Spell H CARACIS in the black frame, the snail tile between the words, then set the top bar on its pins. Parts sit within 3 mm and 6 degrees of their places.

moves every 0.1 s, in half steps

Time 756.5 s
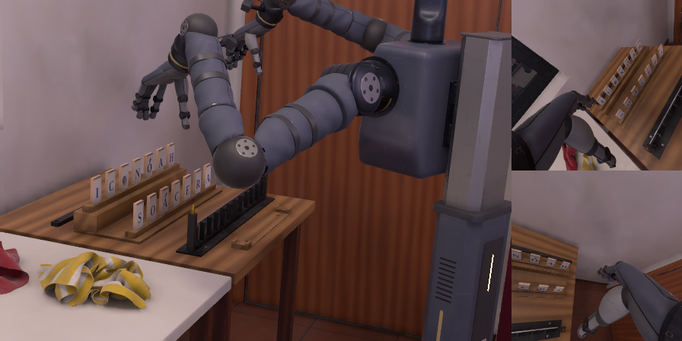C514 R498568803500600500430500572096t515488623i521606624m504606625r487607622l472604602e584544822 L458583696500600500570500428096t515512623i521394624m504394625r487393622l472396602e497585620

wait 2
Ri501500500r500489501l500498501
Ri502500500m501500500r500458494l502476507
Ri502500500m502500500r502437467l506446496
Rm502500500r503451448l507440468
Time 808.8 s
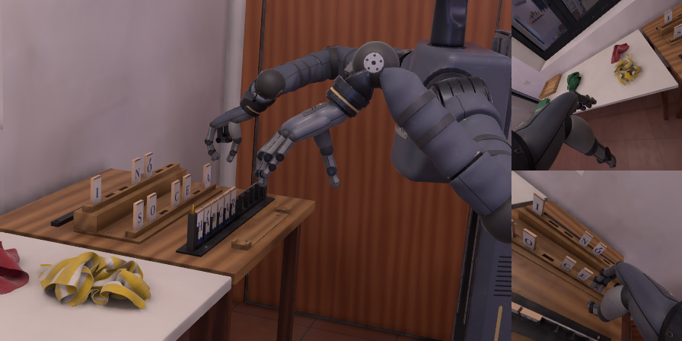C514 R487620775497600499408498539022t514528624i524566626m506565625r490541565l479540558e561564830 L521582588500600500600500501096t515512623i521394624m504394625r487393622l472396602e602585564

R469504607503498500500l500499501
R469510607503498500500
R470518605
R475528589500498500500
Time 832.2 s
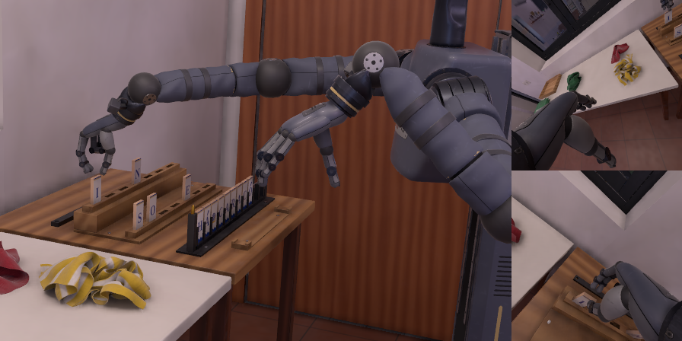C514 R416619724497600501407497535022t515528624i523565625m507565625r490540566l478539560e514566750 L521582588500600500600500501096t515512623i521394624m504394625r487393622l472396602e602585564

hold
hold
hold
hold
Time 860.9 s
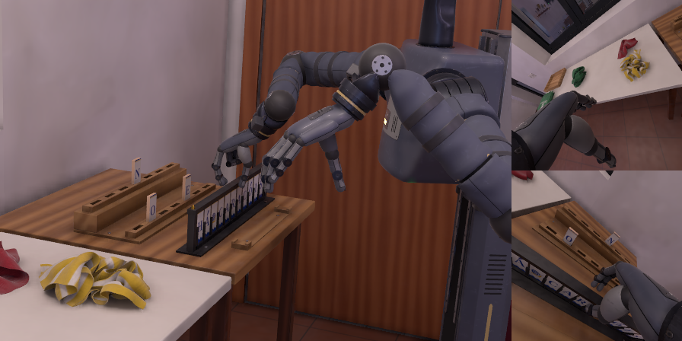C514 R494628748501600502406500535034t515521625i524570625m507570625r490541559l478541553e534568817 L523583582500600500600500508096t515512623i521394624m504394625r487393622l472396602e605585563

R506442515t500499500r500499503l500499502
R512428534r500500502l500500502
R522432554r500500502l501498503
R528442569
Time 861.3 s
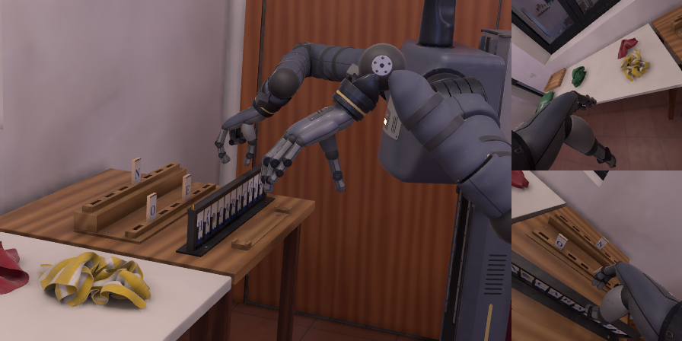C514 R497615754500600502406500535037t515520625i524572625m507572625r490540563l478540557e542562823 L523583582500600500600500508096t515512623i521394624m504394625r487393622l472396602e605585563

R529446575r500500502l501499503
R525448572r500500502
R519458555r500500502
R511470536
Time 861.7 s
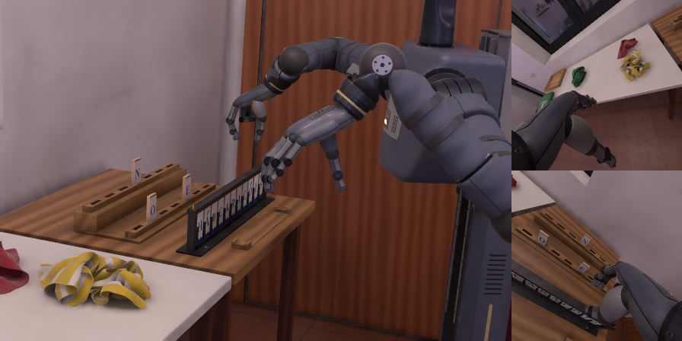C514 R502604769500600502406500535037t515520625i524572625m507572625r490540565l479539559e561558832 L523582582500600500600500508096t515512623i521394624m504394625r487393622l472396602e605585563

R504484518
hold
hold
hold
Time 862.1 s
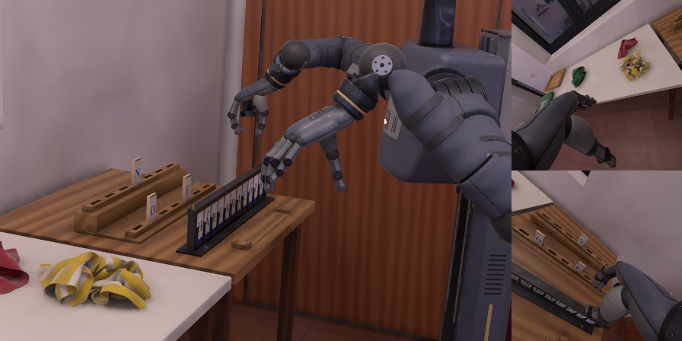C514 R503602771501600502406500535037t515520625i524572625m507572625r490540566l479539559e564558833 L523583582500600500600500508096t515512623i521394624m504394625r487393622l472396602e605585563

hold
hold
hold
hold
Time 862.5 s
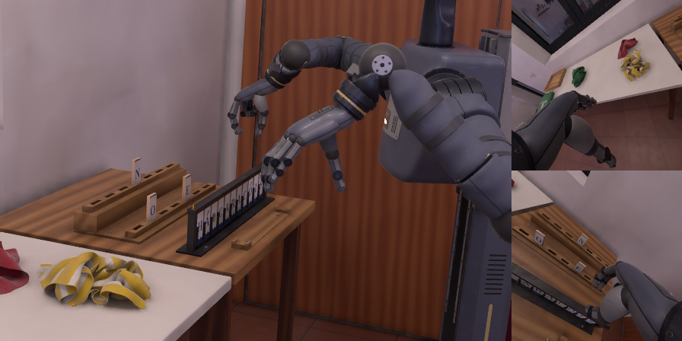C514 R503602771501600502406500535037t515520625i524572625m507572625r490540566l479539559e564558833 L523583582500600500600500508096t515512623i521394624m504394625r487393622l472396602e605585563

hold
hold
hold
hold
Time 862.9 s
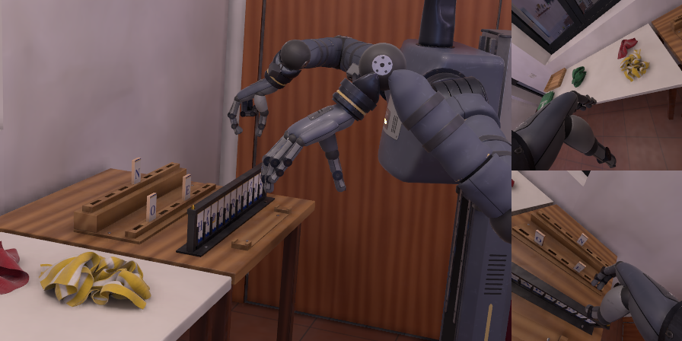C514 R503602771501600502406500535037t515520625i524572625m507572625r490540566l479539559e564558833 L523583582500600500600500508096t515512623i521394624m504394625r487393622l472396602e605585563

done
